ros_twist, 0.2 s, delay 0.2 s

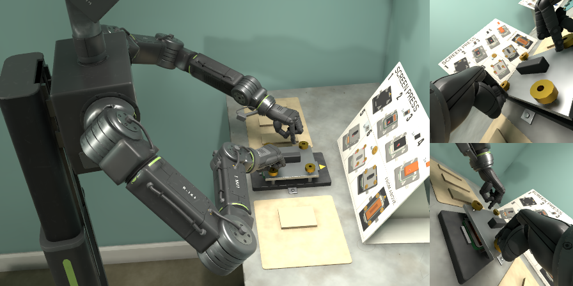R 461 9 57, 38 19 -91, 81 40 42, 0, tips 17 37 67, 14 42 105, 5 36 63, -9 34 56, -19 32 50. L 552 114 55, 30 -29 -91, -65 63 -42, 0, tips 18 -37 68, 15 -38 104, 5 -36 62, -9 -33 56, -19 -32 50. Base. Camera 142 -1103 992, 12 80 -59, 98 -19 -7

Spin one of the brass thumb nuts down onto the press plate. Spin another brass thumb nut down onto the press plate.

right_twist: {linear: {x: -0.079, y: 0.025, z: 0.002}, angular: {x: 0.01, y: 0.00, z: 0.00}}
right_gripper: {position: 0.000}
right_thumb: {thumb_x: 0.000, thumb_y: 0.000, thumb_z: 0.000}
right_index: {index_x: 0.000, index_y: -0.005, index_z: -0.002}
right_middle: {middle_x: 0.000, middle_y: 0.000, middle_z: 0.000}
right_ring: {ring_x: 0.000, ring_y: 0.000, ring_z: 0.000}
right_little: {little_x: 0.000, little_y: 0.000, little_z: 0.000}
left_twist: {linear: {x: -0.006, y: -0.010, z: 0.005}, angular: {x: 0.00, y: 0.00, z: 0.00}}
left_gripper: {position: 0.000}
left_thumb: {thumb_x: 0.000, thumb_y: 0.000, thumb_z: 0.000}
left_index: {index_x: 0.000, index_y: 0.000, index_z: 0.000}
left_middle: {middle_x: 0.000, middle_y: 0.000, middle_z: 0.000}
left_ring: {ring_x: 0.000, ring_y: 0.000, ring_z: 0.000}
left_little: {little_x: 0.000, little_y: 0.000, little_z: 0.000}
cmd_vel: {linear: {x: 0.000, y: -0.003}, angular: {z: 0.00}}
